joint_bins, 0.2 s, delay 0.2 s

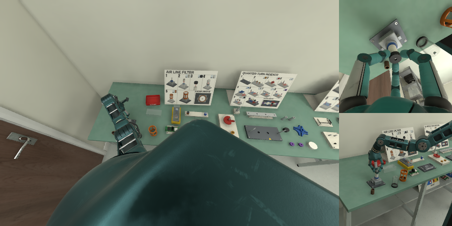R joints 18 40 51 -6 -65 -166, 576 -167 964, -20 12 -97, -84 50 23, 28, tips 0 -23 153, 19 11 153, -20 11 153. Torso joints 840. Base. Camera 69 -54 1718, 29 -40 -87, -81 -59 0

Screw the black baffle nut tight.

127 132 121 102 101 215 18 128 131 126 125 126 126 131 126 126 128 128 128 128
